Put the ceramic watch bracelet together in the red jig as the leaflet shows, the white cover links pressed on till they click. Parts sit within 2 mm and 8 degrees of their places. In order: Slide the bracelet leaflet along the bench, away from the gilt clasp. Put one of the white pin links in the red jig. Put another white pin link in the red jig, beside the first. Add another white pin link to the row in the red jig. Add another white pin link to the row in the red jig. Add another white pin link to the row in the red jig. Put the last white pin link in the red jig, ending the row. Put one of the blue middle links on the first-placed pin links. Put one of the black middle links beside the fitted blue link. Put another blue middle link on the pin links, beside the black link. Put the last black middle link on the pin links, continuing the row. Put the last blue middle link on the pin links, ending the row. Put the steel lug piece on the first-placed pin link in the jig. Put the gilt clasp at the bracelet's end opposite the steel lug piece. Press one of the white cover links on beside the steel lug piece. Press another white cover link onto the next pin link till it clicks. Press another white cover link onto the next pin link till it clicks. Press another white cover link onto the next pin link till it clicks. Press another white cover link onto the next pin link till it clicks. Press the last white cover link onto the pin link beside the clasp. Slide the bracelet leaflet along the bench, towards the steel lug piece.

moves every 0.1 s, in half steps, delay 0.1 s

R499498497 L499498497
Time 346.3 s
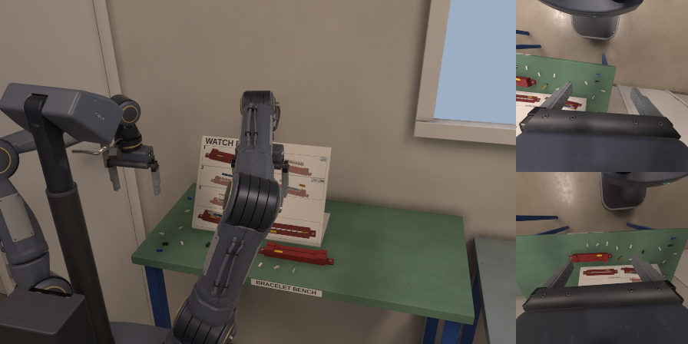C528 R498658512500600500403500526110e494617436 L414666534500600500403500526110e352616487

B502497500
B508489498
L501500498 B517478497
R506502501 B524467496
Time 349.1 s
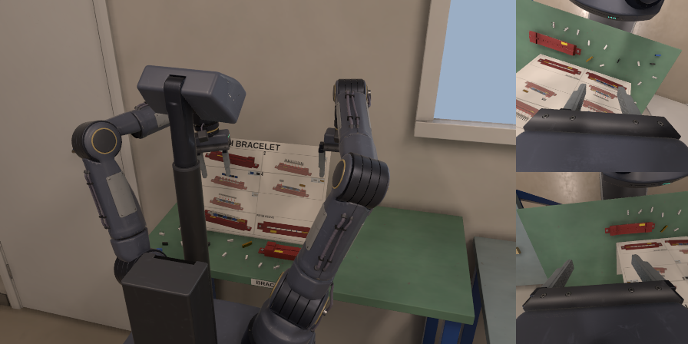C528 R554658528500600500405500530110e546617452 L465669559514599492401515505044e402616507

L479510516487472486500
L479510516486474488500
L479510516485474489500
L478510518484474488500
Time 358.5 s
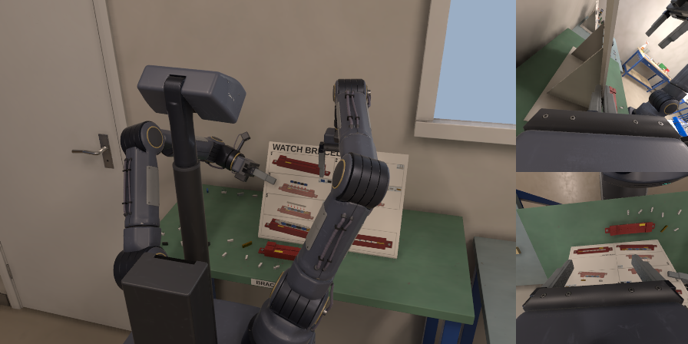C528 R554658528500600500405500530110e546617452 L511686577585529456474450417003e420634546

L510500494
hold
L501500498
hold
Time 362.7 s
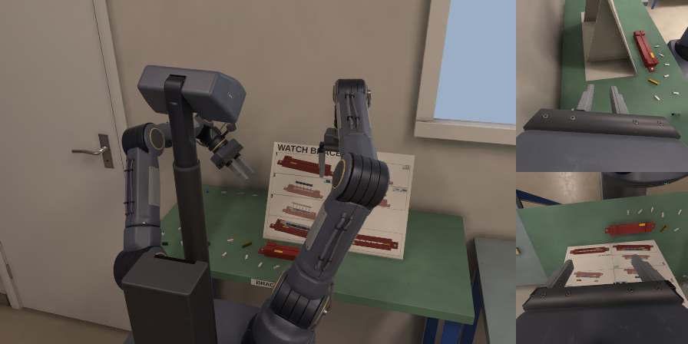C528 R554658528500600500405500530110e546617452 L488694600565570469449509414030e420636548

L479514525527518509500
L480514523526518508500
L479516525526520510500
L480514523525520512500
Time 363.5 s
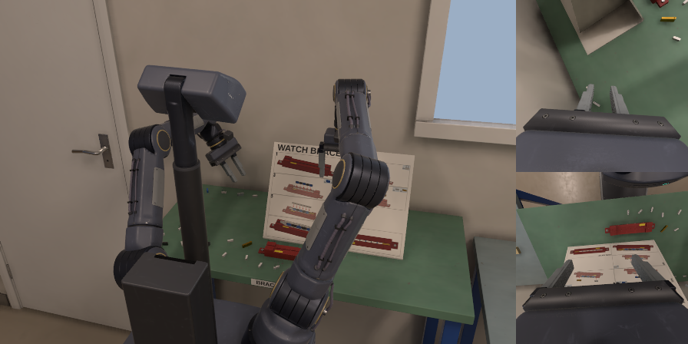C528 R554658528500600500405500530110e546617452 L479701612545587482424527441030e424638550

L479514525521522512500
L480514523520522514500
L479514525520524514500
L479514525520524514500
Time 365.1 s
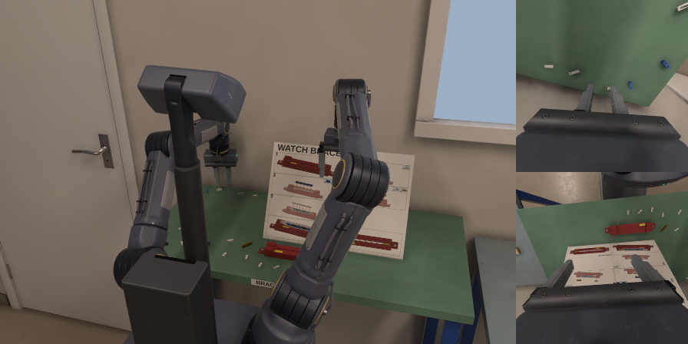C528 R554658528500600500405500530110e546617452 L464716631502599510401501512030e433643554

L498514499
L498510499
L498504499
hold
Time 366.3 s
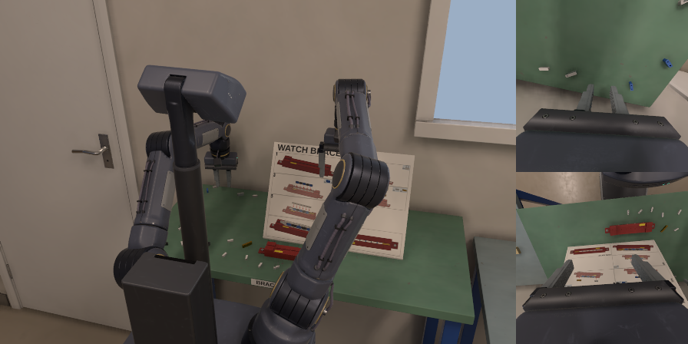C528 R554658528500600500405500530110e546617452 L464716631501599510401500513030e433643553

L494446490493500501540
L489440482490500501540
L484438475490500501540
L484446472490500501538
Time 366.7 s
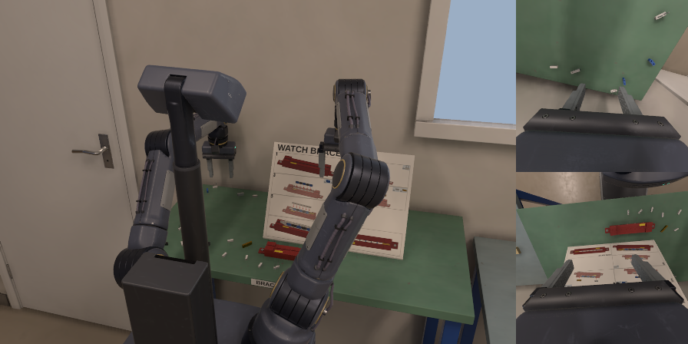C528 R554658528500600500405500530110e546617452 L462704627501600504401500513075e432641552

L485454473492500502500
L490466481495500501500
L492474486
L494486490
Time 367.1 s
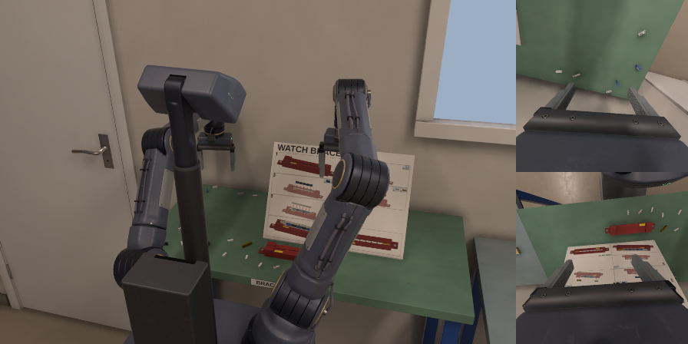C528 R554658528500600500405500530110e546617452 L460696623500600500401500513099e431639550

L497490494
hold
hold
hold
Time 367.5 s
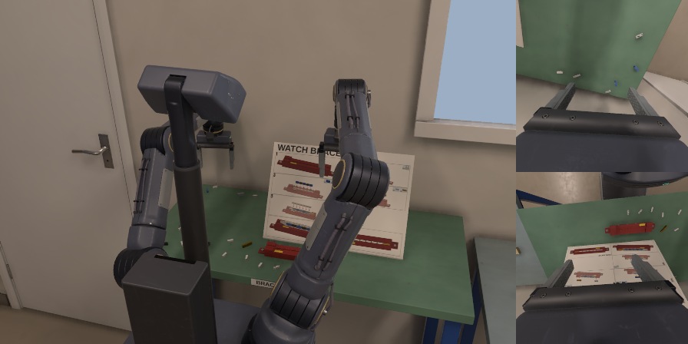C528 R554658528500600500405500530110e546617452 L459695623500600500401500513099e431638550

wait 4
L495508509504498500460
L492518523510496499460
L490530538516492500460
L487538550522490498500
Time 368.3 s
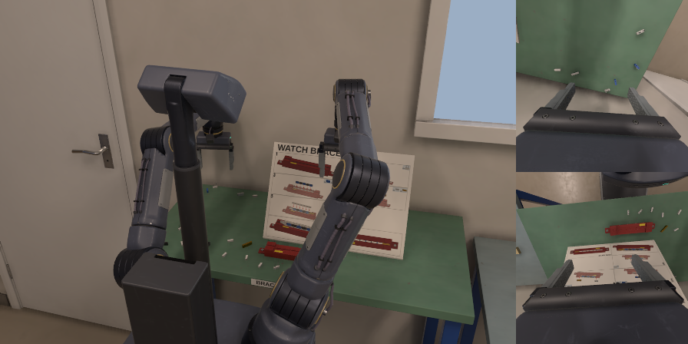C528 R554658528500600500405500530110e546617452 L458698626500600505401499511097e431639550

L485548558526490499460
L484552560529488498460
L488554549527488497469
L493550533523490497500
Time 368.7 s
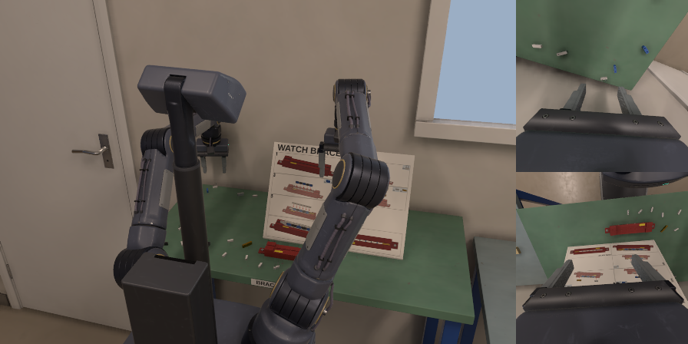C528 R554658528500600500405500530110e546617452 L456709639499597523400499502059e430640552

L495538518514494499500
L496528507509498500500
L499518502
L501510498
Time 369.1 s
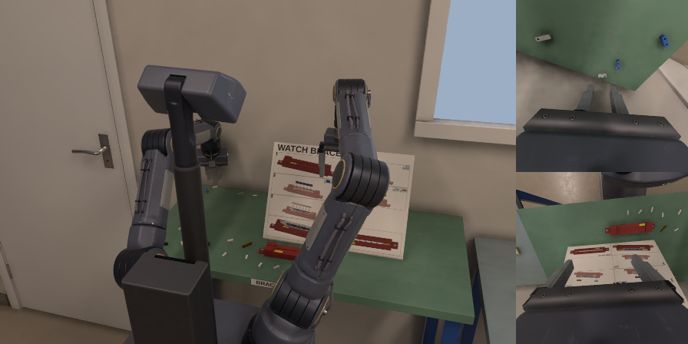C528 R554658528500600500405500530110e546617452 L455717643499595532400499498030e430641552

hold
L499500497
hold
hold
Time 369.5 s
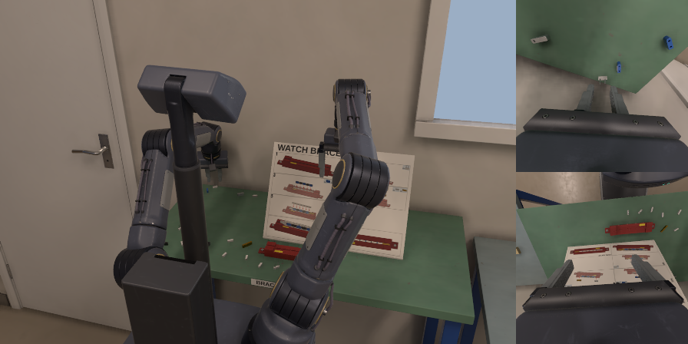C528 R554658528500600500405500530110e546617452 L455718643499595532400500498030e430641552

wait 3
L498500499507490499500
L498504499512482500500
L498508496513480501500
L498514499513480501500
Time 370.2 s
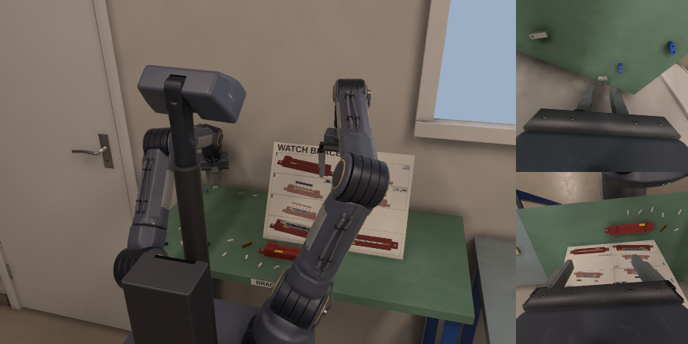C528 R554658528500600500405500530110e546617452 L455719643495592538401500488030e433639550

L498518499511484501500
L499518497506490501500
L498514496
L498508499
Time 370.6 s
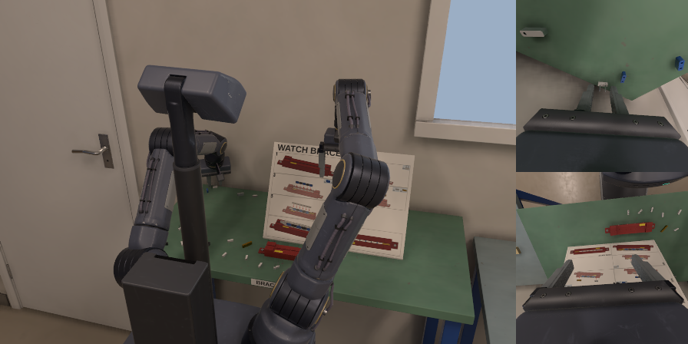C528 R554658528500600500405500530110e546617452 L455723643491590543402500480030e436639549

hold
hold
L499498497500500500470
hold
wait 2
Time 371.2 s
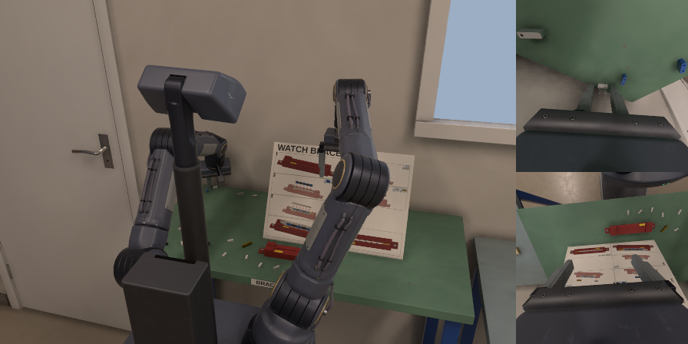C528 R554658528500600500405500530110e546617452 L455724643491590543402500480026e436639549

hold
hold
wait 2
L498486499
L499470495
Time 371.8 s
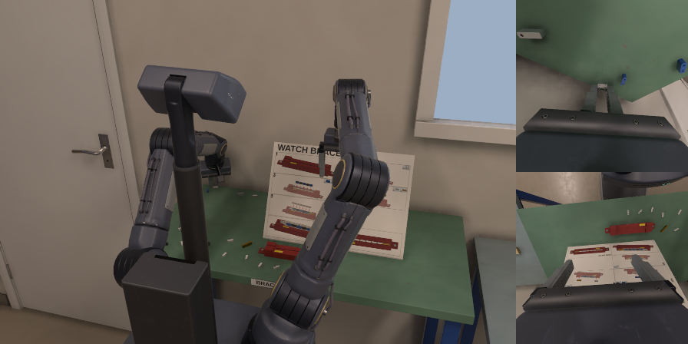C528 R554658528500600500405500530110e546617452 L455724643491590543402500480017e436639549

L501454482
L504452465
L507468439
L508494426
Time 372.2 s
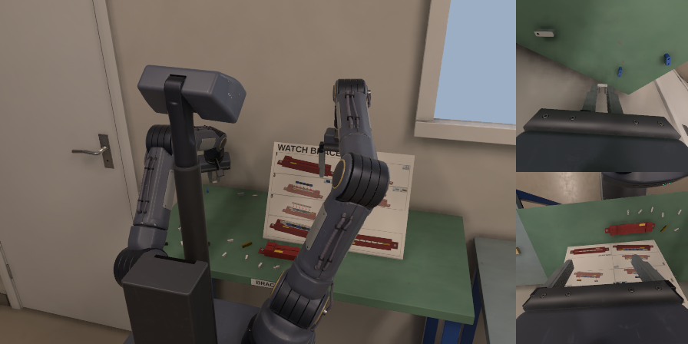C528 R554658528500600500405500530110e546617452 L455715638491590543402500480017e435632542

L506520437
L502536460
L502538480
L499530493
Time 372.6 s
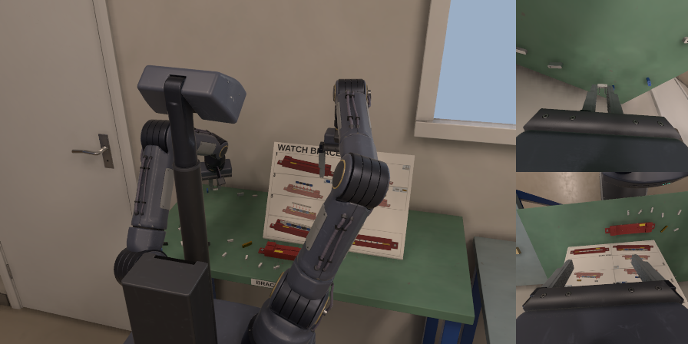C528 R554658528500600500405500530110e546617452 L457720626491590543402500480017e436629538

L499520497
L499510497500500500513
L499502497
hold
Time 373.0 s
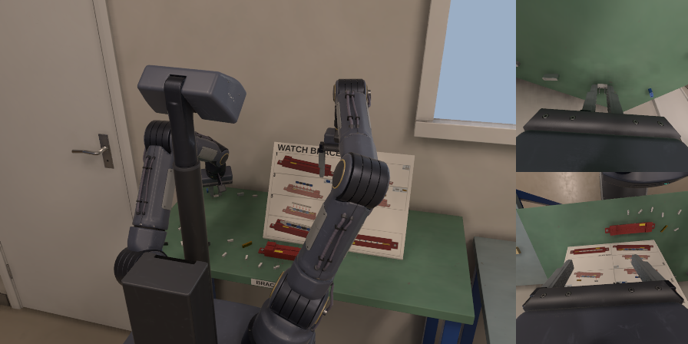C528 R554658528500600500405500530110e546617452 L457724626491590543402500480018e437630539

hold
hold
hold
R511508501500502500500 L500486500500502500494
R525518505500506500500 L498478499499504502500
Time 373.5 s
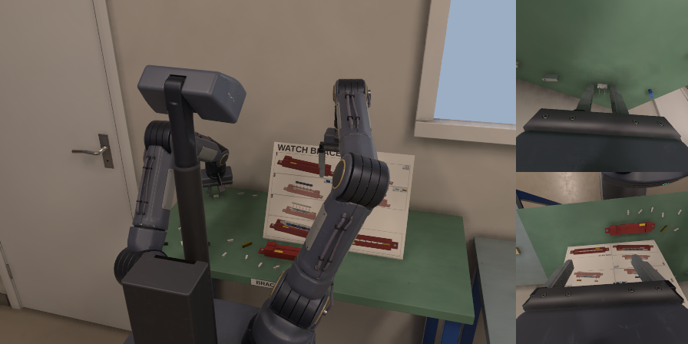C528 R554658528500600500405500530110e546617452 L457724626491590543402500480030e436630539

R541530509500510500500 L499482497495510504500
R553538512500512500500 L499492497493518508500
R567548515500516500500 L499496497491526508500
R575554517501518498500 L499496497490530510500
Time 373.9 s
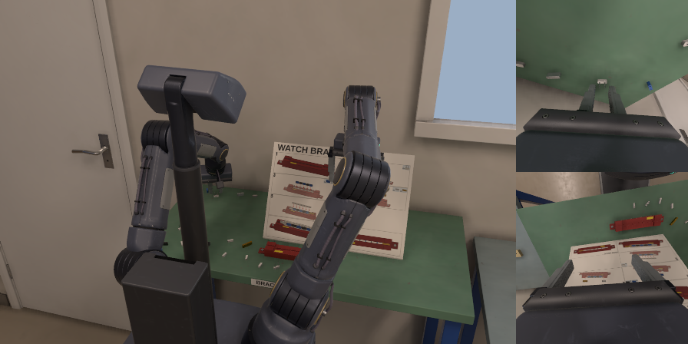C528 R564665531500600500407500537110e548618456 L457721626492591540401495490024e433629539

R575552517501516498500 L499498495487530511500
R571548517501516498500 L499496495488530509500
R563544515501514498500 L499496497488532509500
R551536511501512498500 L499496497490532510500
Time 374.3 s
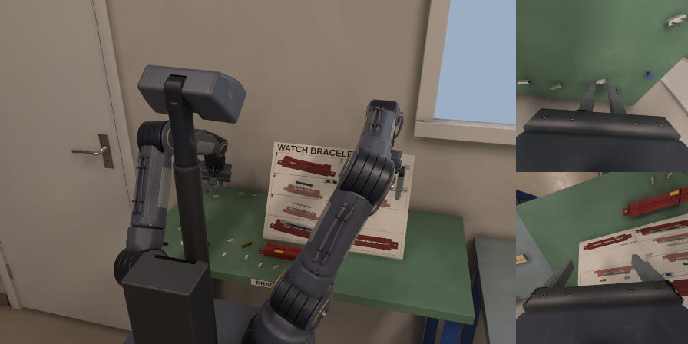C528 R580677535500600500413500549110e553620463 L457720625493594533402488514024e430631542

R537526507500508500500 L499498495489530507500
R525518505500504500500 L500496496489530507500
R514510503 L498496496489532507500
R507504499 L499496497490532506500
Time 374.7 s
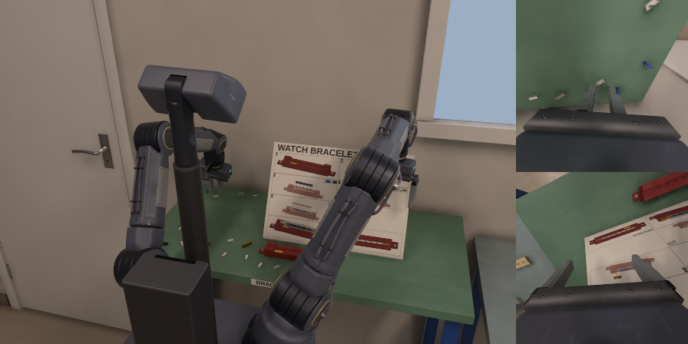C528 R588682537500600500415500553110e555621466 L457720625494596527409484538024e428633544

L498496496490532506500
R499498497 L499496495488532505500
R498498499 L500496496488532505500
L499496497491532504500
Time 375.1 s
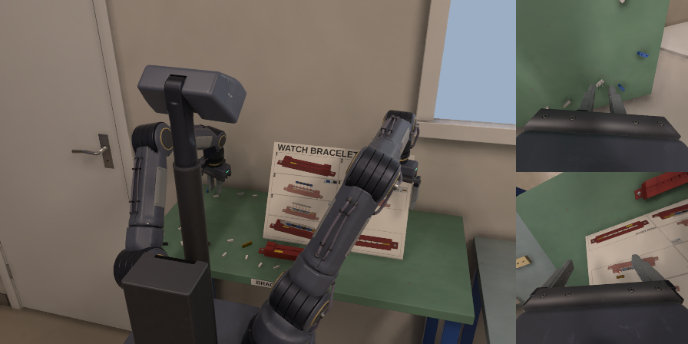C528 R589683537500600500415500553110e555621466 L457719624496598520422485560024e426635547

L499498497491532504500
L499496495489532503500
L499496497489532503500
L499496497490532501500
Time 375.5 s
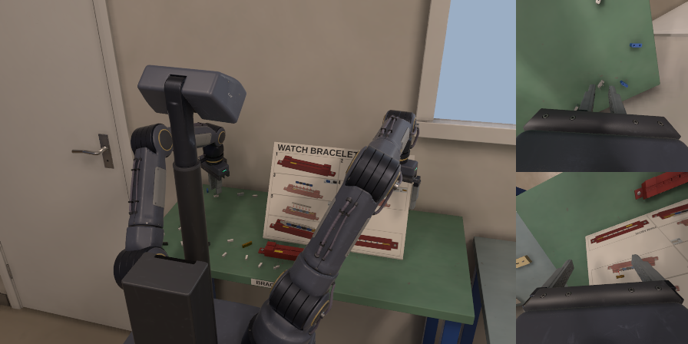C528 R588683537500600500415500553110e555621466 L457718624497599513439488578024e424637550

L499496497490534501500
L499496497490532501500
L499496497491532500500
L498496496491530500500
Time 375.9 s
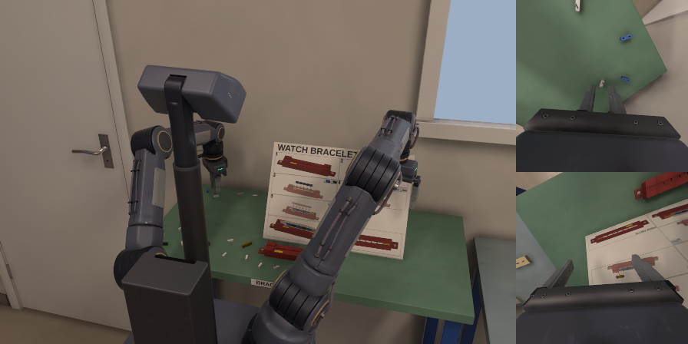C528 R588683537500600500415500553110e555621466 L457718623499600505460494592024e423640552

L499496497494526499500
L498498499494520499500
L499500502496514500500
L498502503498508499500
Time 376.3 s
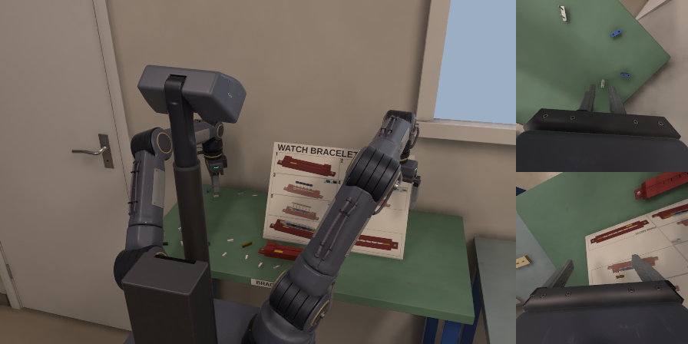C528 R588683537500600500415500553110e555621466 L457718624500600500478500597024e423643554

L498506503
L499506502
hold
L499500497
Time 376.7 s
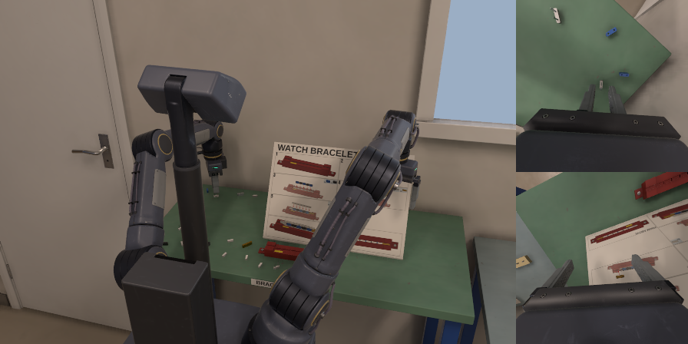C528 R588683537500600500415500553110e555621466 L457719624500600500480500598024e423644555

hold
hold
L498498499
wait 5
R498498496
hold
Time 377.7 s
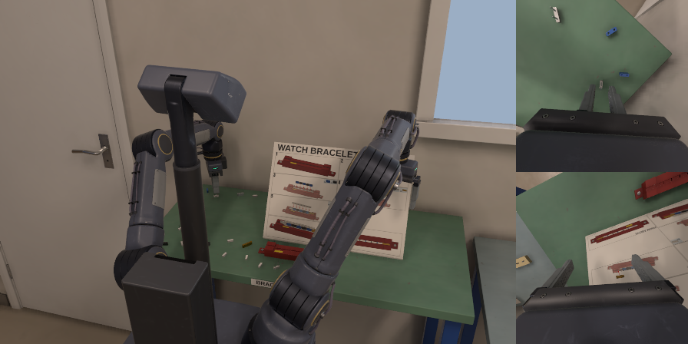C528 R588683537500600500415500553110e555621466 L457719624500600500480500598024e423644555

hold
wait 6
L499508497
L500518496
L500524496
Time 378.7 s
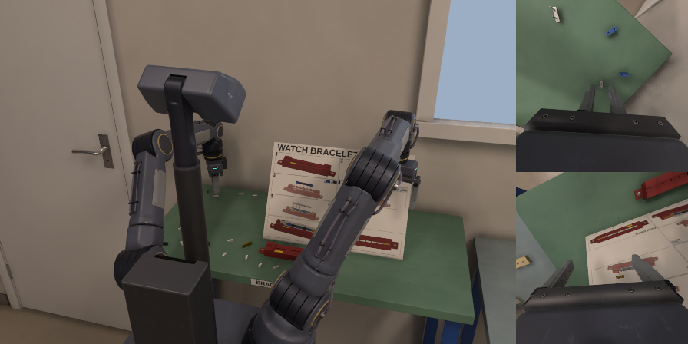C528 R588683537500600500415500553110e555621466 L457720624500600500480500598024e423644555

L499522497500498500500
L498514499
L499508497
hold
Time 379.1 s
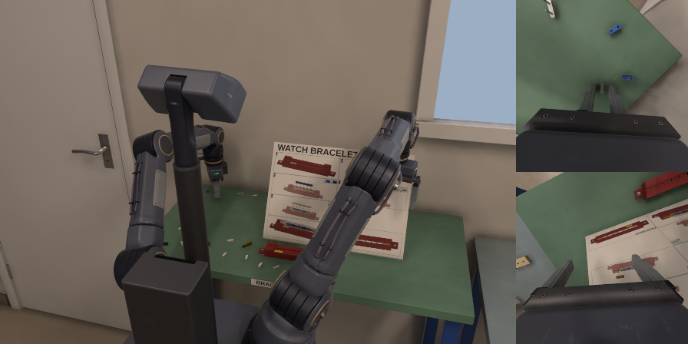C528 R588683537500600500415500553110e555621466 L458724624500600500479500598024e423645556

hold
hold
L498498499500500500476
hold
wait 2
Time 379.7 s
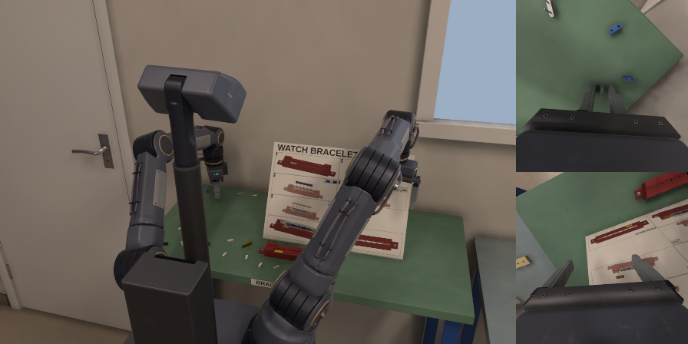C528 R588683537500600500415500553110e555621466 L458725624500600500479500598019e423645556

hold
hold
hold
hold
L499484497
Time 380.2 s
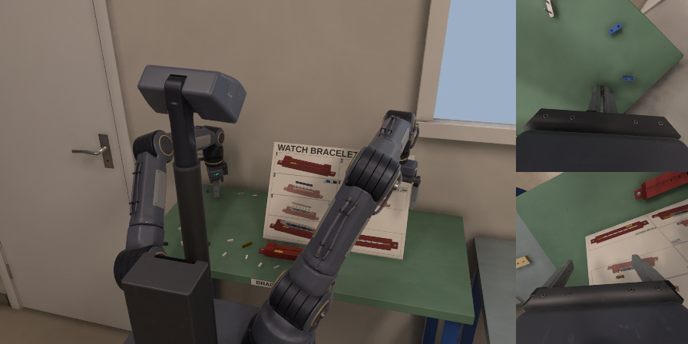C528 R588683537500600500415500553110e555621466 L458725624500600500479500598005e423645556

L499466495500502500500
L504450481500506500500
L510442462500510500500
L519448435500512500500
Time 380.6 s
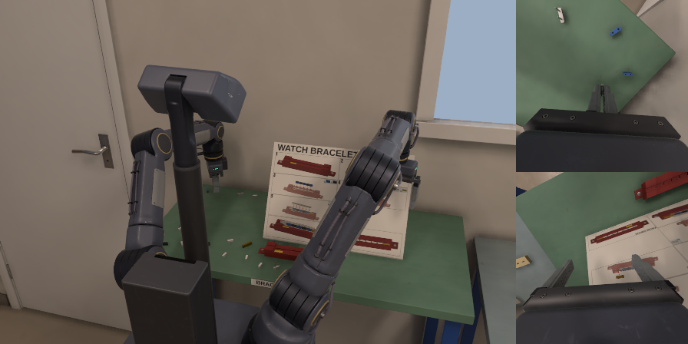C528 R588683537500600500415500553110e555621466 L459716620500600500483500599005e422640552

R499498497 L526464414500514500500
L529480401500514500500
L530492399500514500500
L531496400497514501500
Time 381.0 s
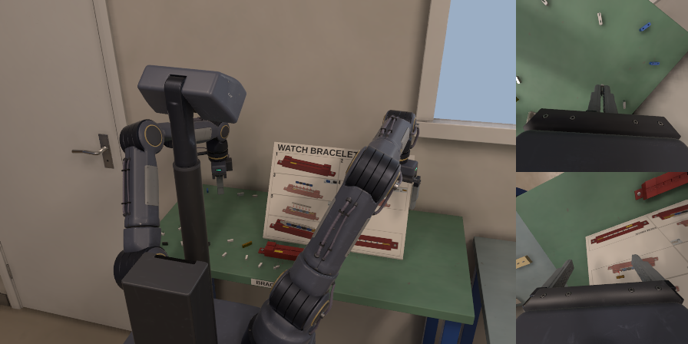C528 R588683537500600500415500553110e555621466 L465711600500600501493499600005e419629540

L534498400497514501500
L538498402500514500500
L542500402500514500500
L548498408498514499500
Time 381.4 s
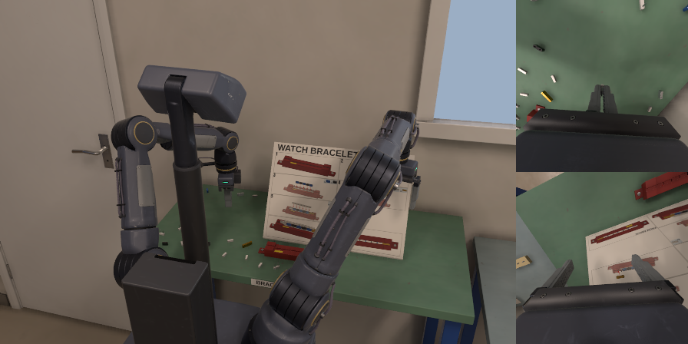C528 R588683537500600500415500553110e555621466 L473711579500600501504499600005e418624532

L556498410498514499500
L560500415498514499500
L565500418500514500500
L571498420500516500500
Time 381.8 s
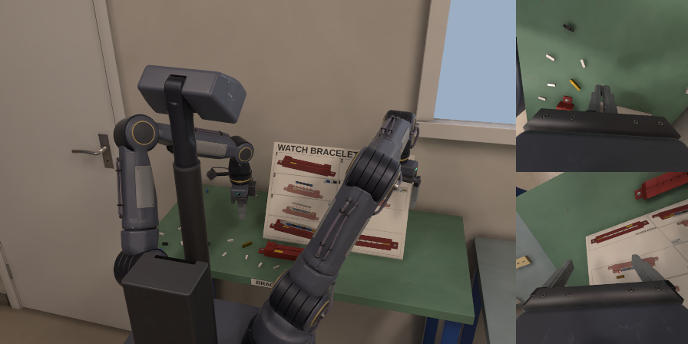C528 R588683537500600500415500553110e555621466 L487711561500600500514500599005e422622528

L572498421500516500500
L569500427498514499500
L565502431498512499500
L556502442499510497500
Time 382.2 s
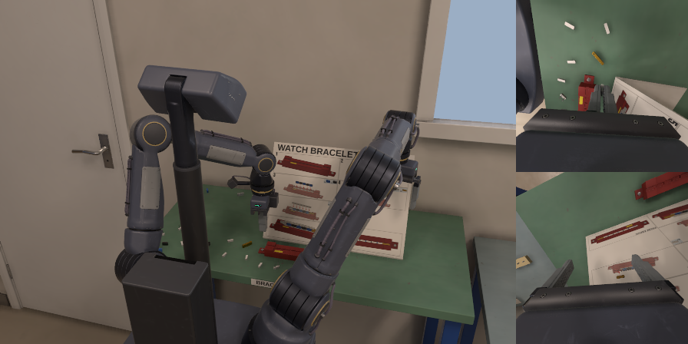C528 R589683537500600500415500553110e555621466 L502711546499600500525500597005e432622528

L546504452501510498500
L531508465
L518510476500504500500
L506510490
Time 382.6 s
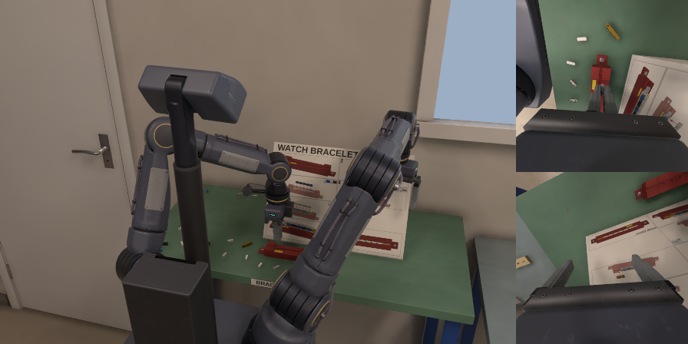C528 R589683537500600500415500553110e555621466 L510713538500600500529500596005e439623527

L500508496
L498504499
hold
hold
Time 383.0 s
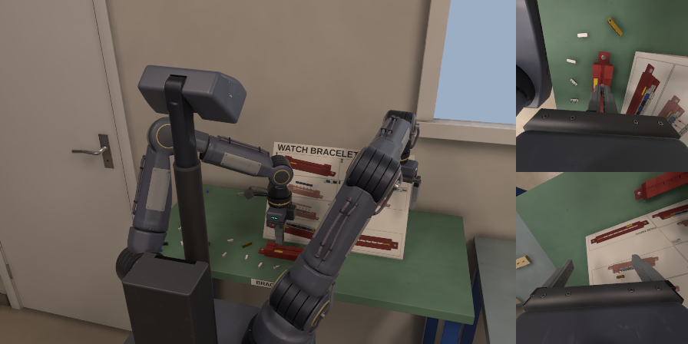C528 R589683537500600500415500553110e555621466 L511714537500600500530500595005e440623528

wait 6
L496500500
hold
L496498500
hold
hold
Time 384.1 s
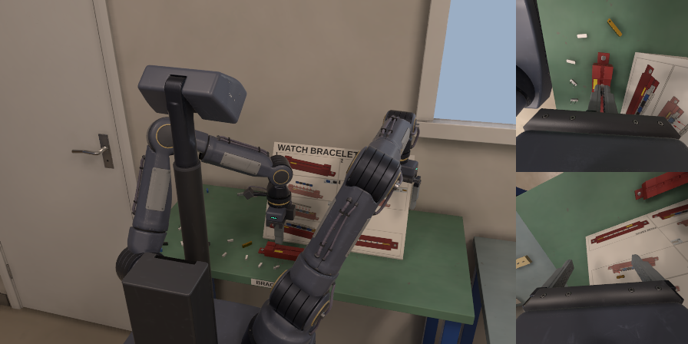C528 R589683537500600500415500553110e555621466 L510714538500600500530500595005e439623528

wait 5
L498506496497500498500
L499512495495500497500
L499516495493500496500
L499518497491500495500
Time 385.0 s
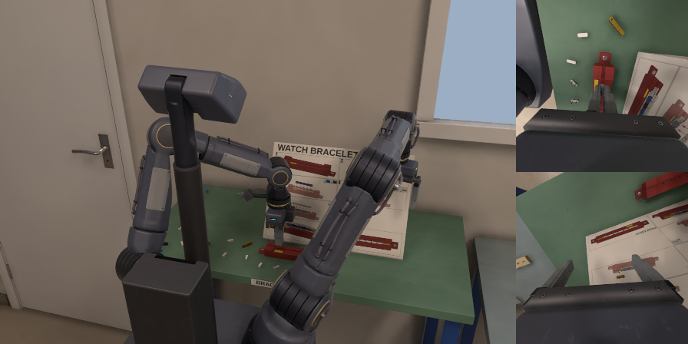C528 R589683537500600500415500553110e555621466 L510716537501600496530503595005e439624529

L498516499493500496500
L497514498495500497500
L497510498
L498506499
